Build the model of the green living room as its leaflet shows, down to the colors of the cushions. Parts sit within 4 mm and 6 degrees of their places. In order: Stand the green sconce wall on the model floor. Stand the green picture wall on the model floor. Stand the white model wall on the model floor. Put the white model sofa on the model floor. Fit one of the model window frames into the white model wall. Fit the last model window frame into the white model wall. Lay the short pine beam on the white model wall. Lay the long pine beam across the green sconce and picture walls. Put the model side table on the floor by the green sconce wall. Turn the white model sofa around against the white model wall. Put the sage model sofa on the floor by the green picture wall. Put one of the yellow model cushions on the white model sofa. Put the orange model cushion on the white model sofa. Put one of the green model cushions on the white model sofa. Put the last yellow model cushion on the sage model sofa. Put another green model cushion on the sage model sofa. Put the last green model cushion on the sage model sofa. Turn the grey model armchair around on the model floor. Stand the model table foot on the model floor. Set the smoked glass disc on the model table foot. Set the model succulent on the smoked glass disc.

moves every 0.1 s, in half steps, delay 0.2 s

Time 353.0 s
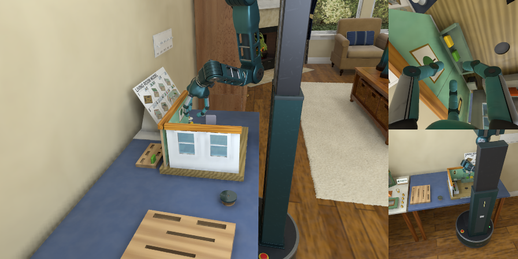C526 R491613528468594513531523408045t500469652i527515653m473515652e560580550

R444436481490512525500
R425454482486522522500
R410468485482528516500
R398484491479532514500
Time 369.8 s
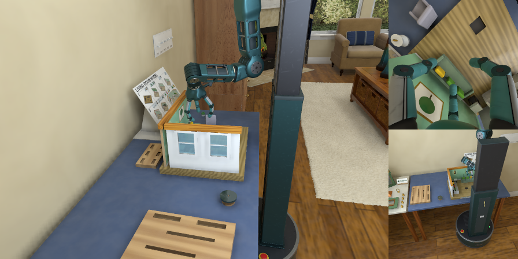C526 R502623544520597510509509401074t500454653i540523653m461523653e557570536

R531506590498524493500
R527514585498518503500
R522520579497512510500
R520524569499506514500
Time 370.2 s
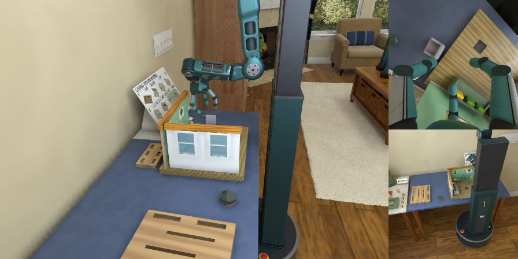C526 R510624563527596503491505401075t500454653i540523653m461523653e557570529

R517524559501504518500
R517526549501502521500
R515526540500498523500
R512522527501498524500
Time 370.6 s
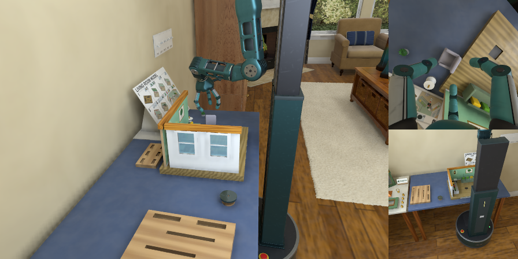C526 R513628576517599500486502401075t500454653i540523653m461523653e557569524

R508520516503500522500
R502512507504500514500
hold
R499500502
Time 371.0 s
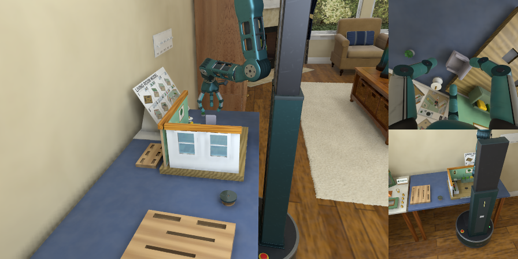C526 R515633581500600500487500401075t500454653i540523653m461523653e558568516

hold
R500502500
R502518501499498502500
R500534503
R500544503
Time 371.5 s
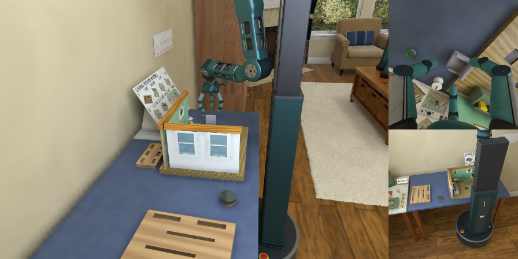C526 R515633581500600501487501401075t500454653i540523653m461523653e558568516

R502548501
R500542500
R500534500
R500524500
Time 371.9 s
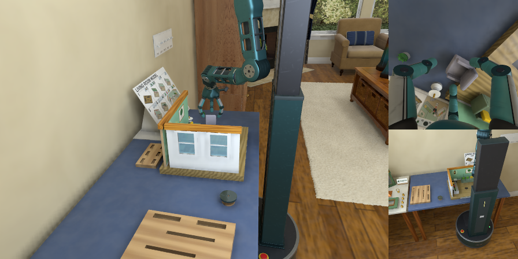C526 R515643581499600500488500401075t500454653i540523653m461523653e557568517

R500514500
hold
hold
R500500500
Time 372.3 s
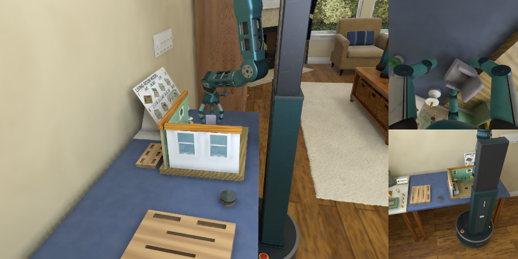C526 R515648581499600500488500401075t500454653i540523653m461523653e556569518

hold
Ri494496500m506496500
hold
Ri494496500m506496500
Ri494497500m506496500
Ri494497500m506496500
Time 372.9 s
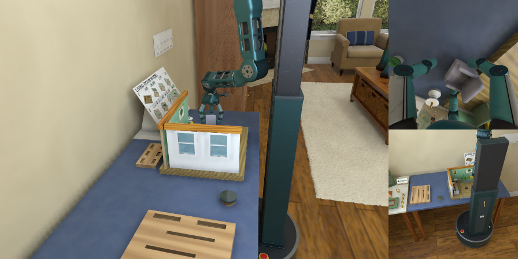C526 R515648581499600500488500401068t500454653i535520653m465520653e556569518

Rm506496499
Ri494497499
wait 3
R500496500
R500492500
R500486500
R500482500
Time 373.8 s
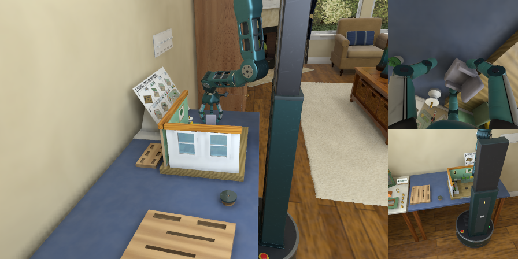C526 R515648581499600500488500401065t500454653i534519653m467519653e556569518

R500480500
R500480500
R500488500
R501496498
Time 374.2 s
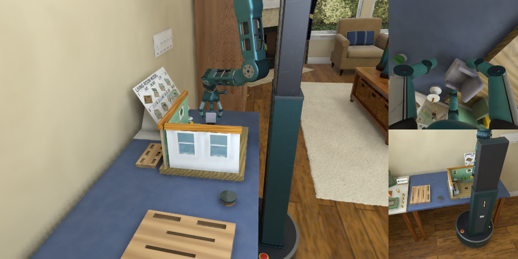C526 R515644581499600500488500401065t500454653i534519653m467519653e557568517

hold
R500500500
R499498502
R493482509
R485466519
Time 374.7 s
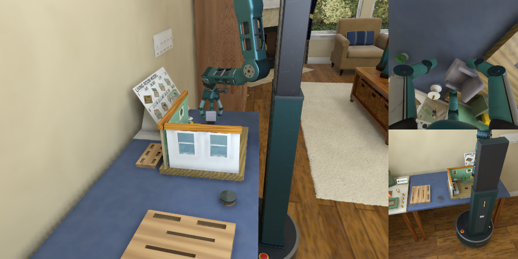C526 R515643581499600500488500401065t500454653i534519653m467519653e557568517

R475450529
R467440535
R470446532498502499500
R477458526
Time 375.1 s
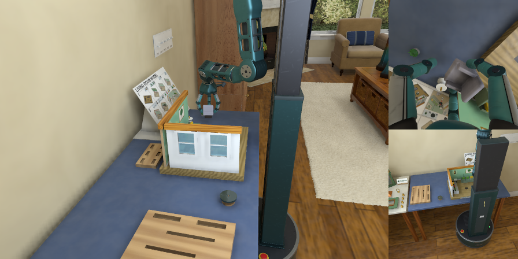C526 R511634586499600501488500401065t500454653i534519653m467519653e555569519

R489476514
R496492505
hold
hold
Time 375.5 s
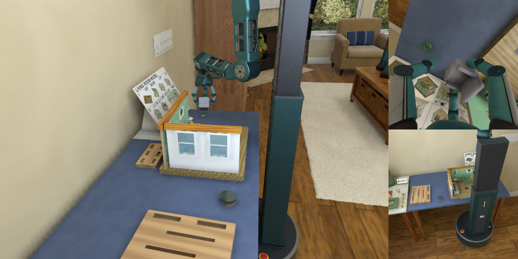C526 R507627591500600500487500401065t500454653i534519653m467519653e550570525

B499500499
B492500495
B480500486
B466501474
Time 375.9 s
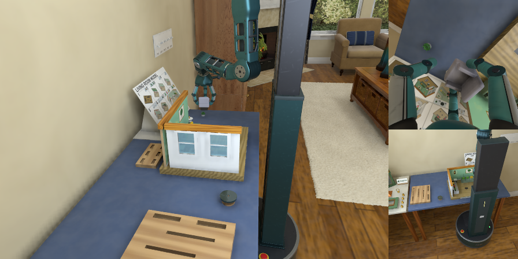C526 R508627590500600500487500401065t500454653i534519653m467519653e551570524

B454502463
R512496497500500503500 B446502459
B441503458
R501498498 B441503457
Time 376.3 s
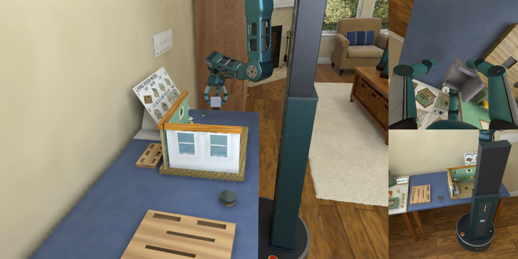C526 R532627590500600500479500402065t500454653i534519653m467519653e569570520

B445503461
B453503467
B463502474
B476502485
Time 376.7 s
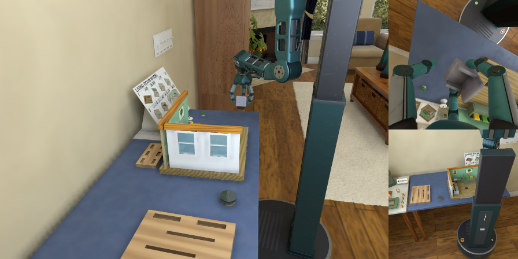C526 R560627587499600500469500405065t500454653i534519653m467519653e587570515

R493502502 B490501494
hold
hold
hold
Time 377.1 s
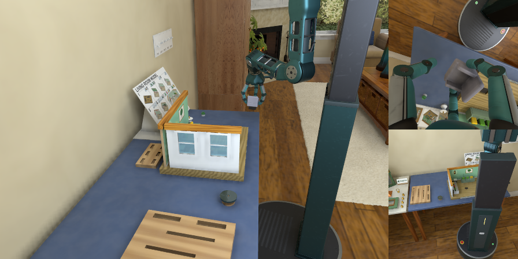C526 R571626584499600500464500407065t500454653i534519653m467519653e597570511

hold
hold
hold
hold
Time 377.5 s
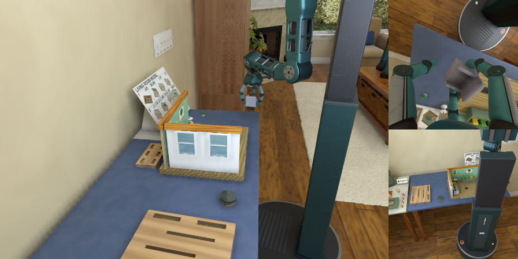C526 R570627585499600500465500406065t500454653i534519653m467519653e597570511

hold
R492502494499512504500 B500500500
R488504483498526509500
R484508472496540512500
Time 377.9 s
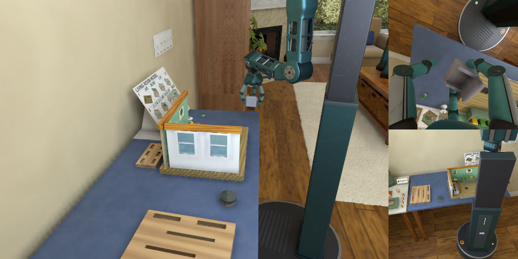C526 R569627584498600500461499408065t500454653i534519653m467519653e597570511

R477510464495552516500
R472512461494558518500
R470514461494558518500
R470512461494560518500
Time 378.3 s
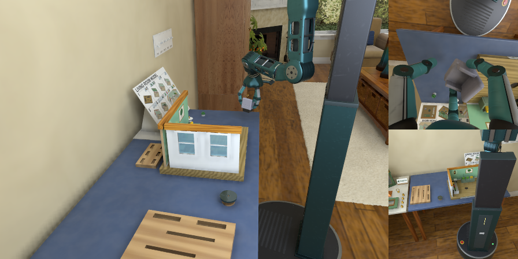C526 R564629577486599499431490428065t500454653i534519653m467519653e598570511

R471512459494560518500
R471512459493560515500
R470512461493560515500
R468510462492560514500
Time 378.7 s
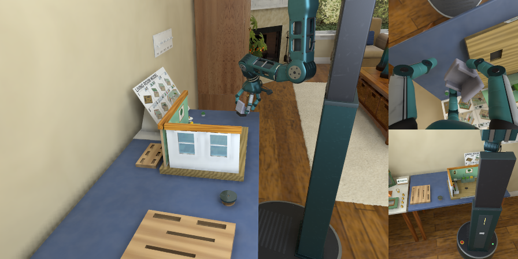C526 R557632568475597505409478466065t500454653i534519653m467519653e600570510

R467510464490560513500
R468508467490560513500
R469508465491558511500
R472506465491556511500
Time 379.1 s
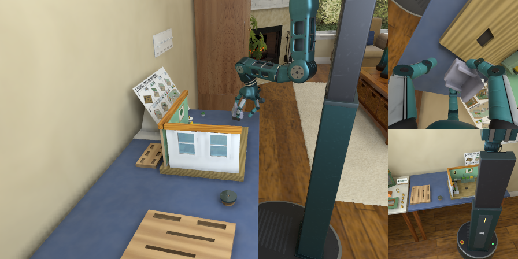C526 R551634561470595511405469506065t500454653i534519653m467519653e601570511

R472504465490556510500
R473502466489556507500
R473500466489556504500
R473498466488556503500
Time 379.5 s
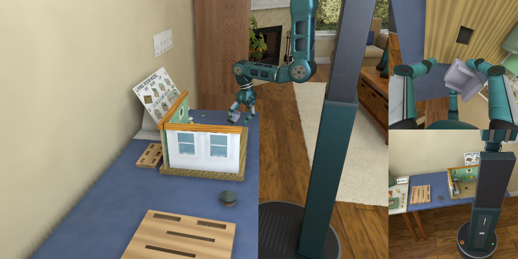C526 R545635553470593519419464547065t500454653i534519653m467519653e602570513

R473498466486556502500
R473498466483558499500
R475498467480558497500
R476502469481558495500
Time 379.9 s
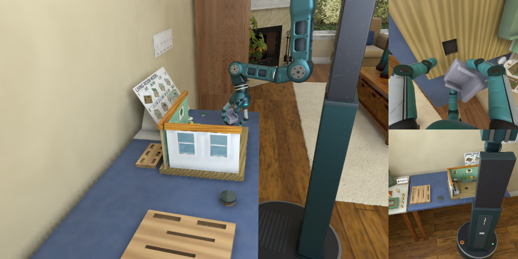C526 R539635545478595522448470580065t500454653i534519653m467519653e601570515

R477506471481560492500
R482510478481558492500
R485512483482554494500
R493510489484544495500
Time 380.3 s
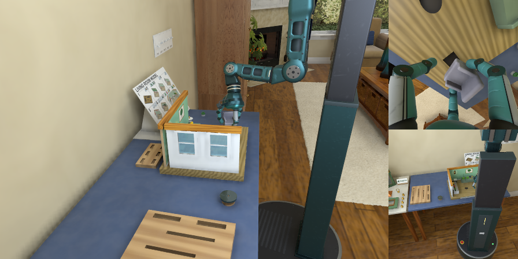C526 R534637538493599513493487599065t500454653i534519653m467519653e595571518

R495508496488532496500
R498504499494516498500
hold
hold
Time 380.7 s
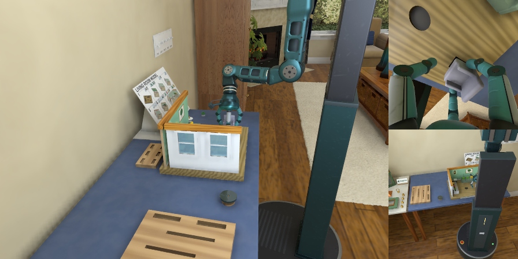C526 R533638536499600505517495598065t500454653i534519653m467519653e594571519

hold
R502510501502500501500
R500520503502502501500
R502520501
R499514502
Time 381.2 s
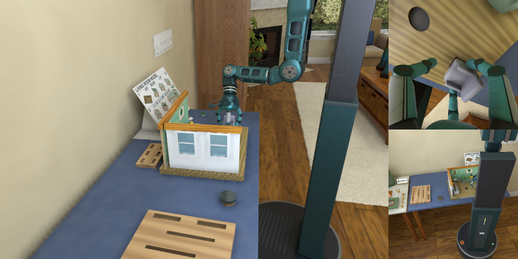C526 R533640536499600505518495598065t500454653i534519653m467519653e594571519

R500512500
R500510500
hold
hold
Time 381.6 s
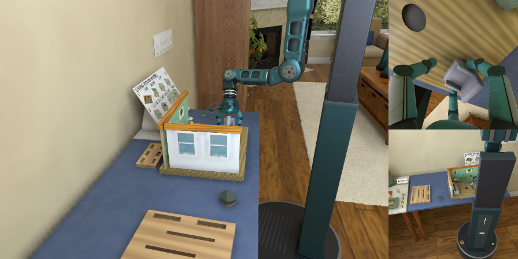C526 R533643536498600506518495598065t500454653i534519653m467519653e593571519

hold
R500494500
R500486500
R500482500
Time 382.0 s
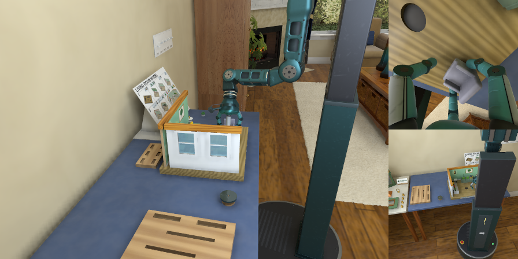C526 R533643536499600506518495598065t500454653i534519653m467519653e593571519

R499482502
R500488500
hold
hold
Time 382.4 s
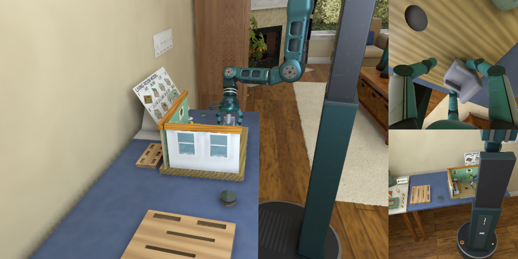C526 R533640536498600506518495598065t500454653i534519653m467519653e594571518

hold
R499500502496500502500
R499500502492500504500
R500500503491500505500
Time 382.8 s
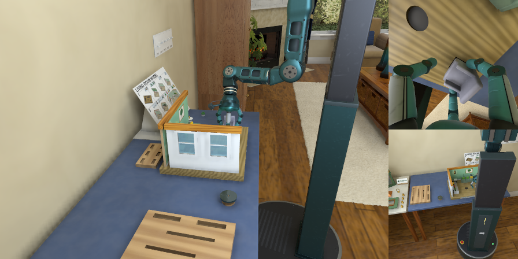C526 R533640536498600505518495598065t500454653i534519653m467519653e594571518

R500500503489502504500
R500500503489502504500
R500500503489500504500
R500500503489500504500
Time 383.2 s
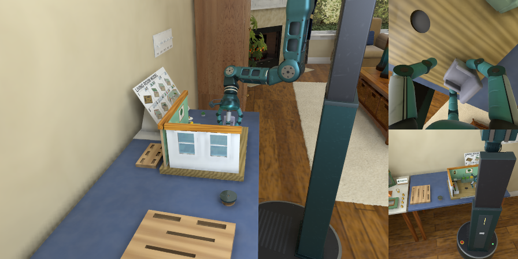C526 R533640537494600496519505598065t500454653i534519653m467519653e593571519

R500500503492500504500
R502500501496500502500
R500500500
hold
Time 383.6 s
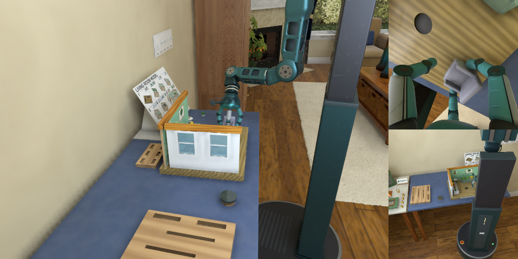C526 R533640537492599490519511598065t500454653i534519653m467519653e592571520

hold
R500504500498500499500
R500510500
R501512498
R501512498
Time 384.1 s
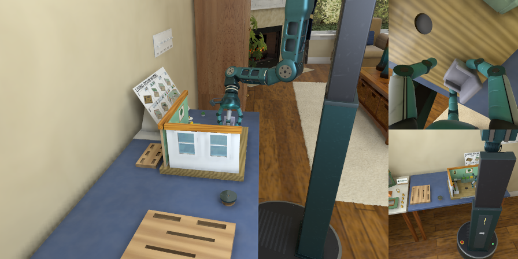C526 R533641537492599489519512597065t500454653i534519653m467519653e591571520

R500510500
R500508500
R499506502
hold
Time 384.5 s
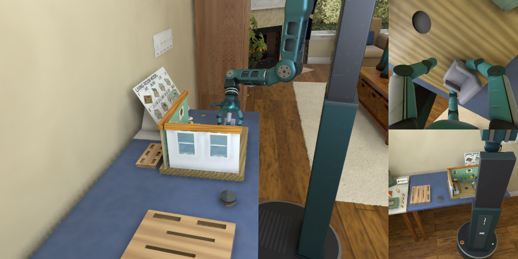C526 R533643537492599489519512597065t500454653i533519653m467519653e591571520

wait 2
Ri497498499m503498499
Ri499500500m501500500
Rt500499500i501501500m499500500
Rt500498500i502501500m499501500
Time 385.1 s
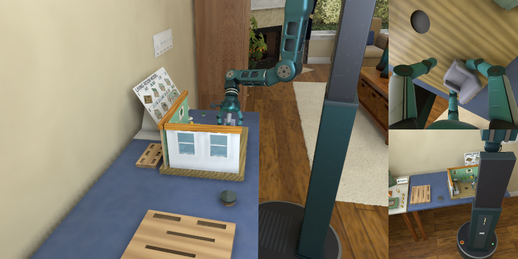C526 R533643537492599489519512597065t500454653i533519653m466519653e591571521

Rt500497500i502501500m498501500
R501498498t500496500i502501500m498501500
R501480498t500498500i502501500m498501500
R501460498t500501500i503502500m497502500
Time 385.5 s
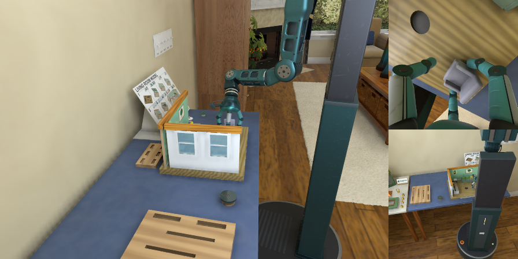C526 R533643537492599489519512597069t500453653i535520653m465520653e591571521

R500450500t500503500i504503499m496502499
R499448502t500503500
R496450505500504500500
R490454510498508499500
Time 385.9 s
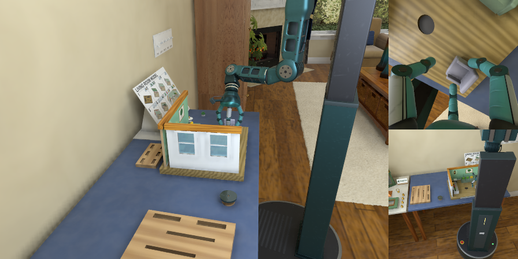C526 R533636537492599489519512597074t500452653i538522653m462522653e592571519

R471452523500512497500t500501500
R448448540501516498500
R428444556501518498500m501500500
R416440569501520498500
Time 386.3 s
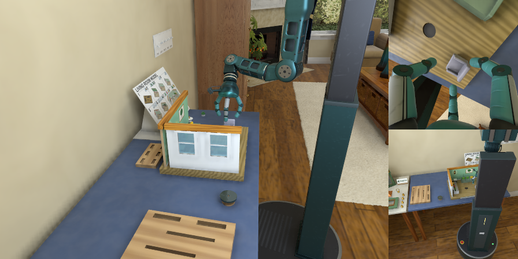C526 R530625540492599490524512596076t500454653i540523652m460523652e590571521

R411434575503520500500
R411432575503518500500
R416432571502514497500
R421432568501512496500
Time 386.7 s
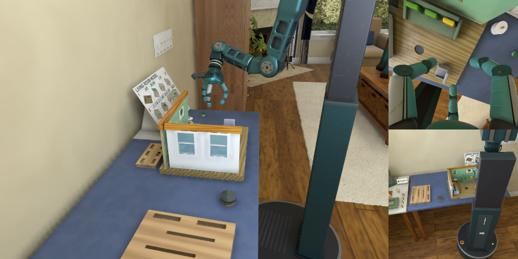C526 R512612554492599492538510592076t500454653i540523652m460523652e575568534

R421432568501512496500i499500500
R421430568502512497500
R422432564501512498500
R427440557500514500500
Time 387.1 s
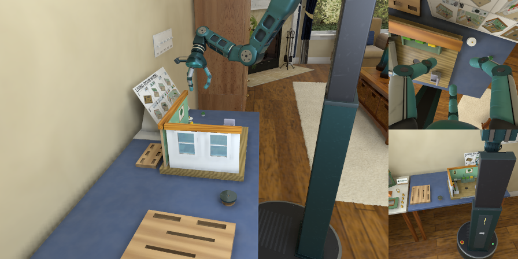C526 R494597569495600494548508587076t500454653i540523652m460523652e556558549

R443454544502512501500
R461468530502510501500
R480484515
hold
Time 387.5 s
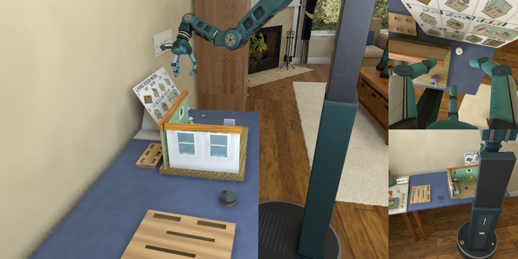C526 R479584582496600494556507582075t500454653i540523652m460523652e542543559

R500500500502500501500
hold
hold
R500508500e500510500
